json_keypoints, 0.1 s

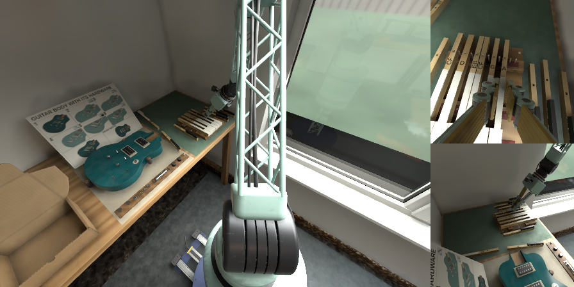R 618 -558 916, 60 0 -80, -1 -100 0, 13. Base. Camera 28 145 1577, 42 -56 -72, -80 -60 0
{"arm": {"points": [545.7, -557.1, 1012.2, 617.8, -541.1, 916.2, 617.6, -574.1, 916.2]}, "base": [0.0, 0.0, 0.000]}

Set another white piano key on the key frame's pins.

{"arm": {"points": [545.9, -557.1, 1023.3, 617.8, -537.1, 927.2, 617.6, -578.1, 927.2]}}
